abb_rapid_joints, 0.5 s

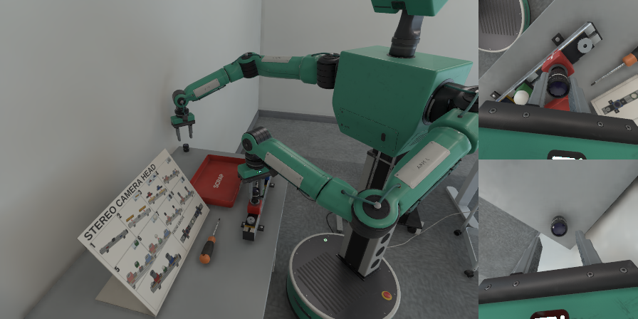R joints 80 71 -102 60 -82 69 -102, 555 -718 85, 0 0 -100, 100 -1 0, 53. L joints 63 4 -74 88 -117 102 161, 533 -94 141, -1 0 -100, 100 -10 -1, 30. Torso joints 748. Base. Camera 950 506 744, -43 -73 -54, -86 51 -1
T_ROB_R: MoveAbsJ [79.6,71.1,-102.4,60.2,-81.9,68.6,-101.5], vmax, fine, tool0;
T_ROB_R: g_MoveTo 52.8;
T_ROB_L: MoveAbsJ [63.5,4.2,-73.6,88.0,-117.4,101.6,161.4], vmax, fine, tool0;
T_ROB_L: g_MoveTo 29.8;
Set_torso [748.3];
Set_base [0.0,0.0,0.0];

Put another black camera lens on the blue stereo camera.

T_ROB_R: MoveAbsJ [75.3,68.5,-102.3,56.7,-80.1,65.0,-102.9], vmax, fine, tool0;
T_ROB_L: MoveAbsJ [63.1,4.2,-74.3,87.8,-118.1,101.2,161.4], vmax, fine, tool0;
T_ROB_L: g_MoveTo 19.9;
